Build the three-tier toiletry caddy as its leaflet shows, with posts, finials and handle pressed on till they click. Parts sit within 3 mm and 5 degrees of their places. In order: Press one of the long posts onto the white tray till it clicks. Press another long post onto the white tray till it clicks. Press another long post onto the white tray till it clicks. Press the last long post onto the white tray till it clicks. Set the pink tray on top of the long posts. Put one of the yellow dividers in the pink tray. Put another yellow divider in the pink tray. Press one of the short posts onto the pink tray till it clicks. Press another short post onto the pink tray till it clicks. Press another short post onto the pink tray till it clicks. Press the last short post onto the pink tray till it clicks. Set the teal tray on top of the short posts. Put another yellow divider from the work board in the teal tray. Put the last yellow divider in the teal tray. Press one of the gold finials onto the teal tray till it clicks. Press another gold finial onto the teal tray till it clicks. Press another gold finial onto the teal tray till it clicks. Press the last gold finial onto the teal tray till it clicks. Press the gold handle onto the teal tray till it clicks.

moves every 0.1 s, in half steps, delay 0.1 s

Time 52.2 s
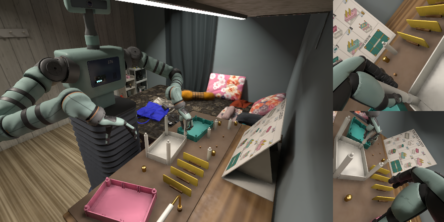C526 R455590373508600503596491528080t513490603i518589604m503590605e359566355 L522621438500600500427500569010t513475605i518453606m503451605e511569529

L498510501
hold
hold
hold
L500504502502500500500
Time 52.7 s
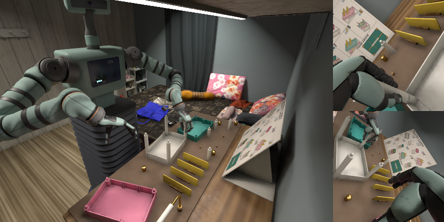C526 R455590373508600503596491528080t513490603i518589604m503590605e359566355 L522623438500600500427500569010t513475605i518453606m503451605e510570529

L500514500503500503500
L500516500503500505500
L500520500503500503500
L502526500503500503500
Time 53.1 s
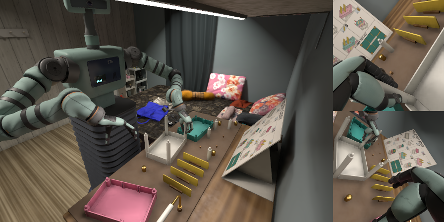C526 R454589373508600503596491528080t513490603i518589604m503590605e359566355 L522625438498600502427498569010t513475605i518454606m503452605e510571527

L501530502503500505500
Lt501484495
L501522504
L501522504
